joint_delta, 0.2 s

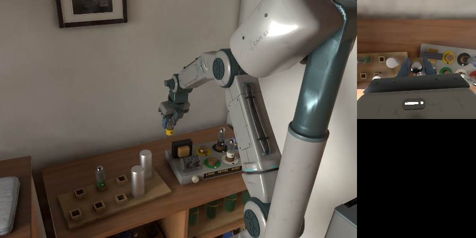R joints 10 37 4 89 2 33 -11, 701 -68 226, 36 1 -93, 4 -100 0, 35. Torso joints 496. Base. Camera -322 501 921, 74 -44 -50, -50 -87 3

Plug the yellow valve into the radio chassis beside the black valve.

R565516514480512508446490 B500500500
